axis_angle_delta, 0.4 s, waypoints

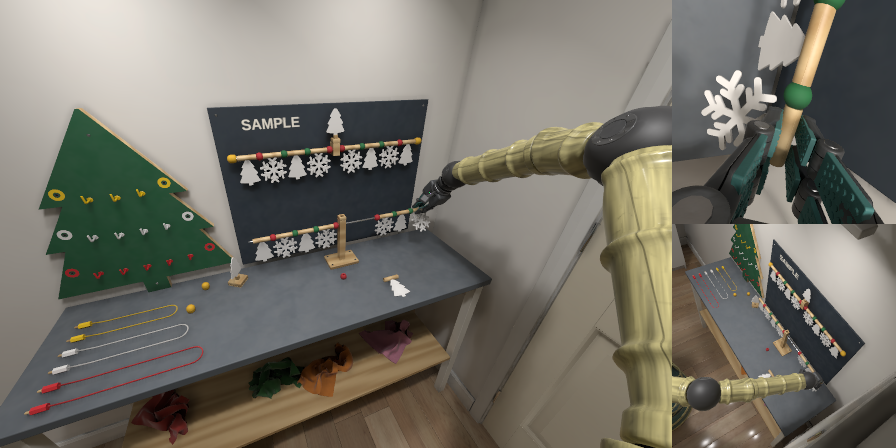R 1039 -448 183, 58 15 -80, 78 19 60, 15. Base. Head -6 30. Camera 140 -11 653, 86 -9 -50, -10 -99 0

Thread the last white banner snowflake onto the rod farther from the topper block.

position: -1.1 4.1 0.0; rotation: 0.00 0.92 0.39 0.2; gripper: 0.9
base: 0.0 0.0 0.0
head: -0.1 0.0
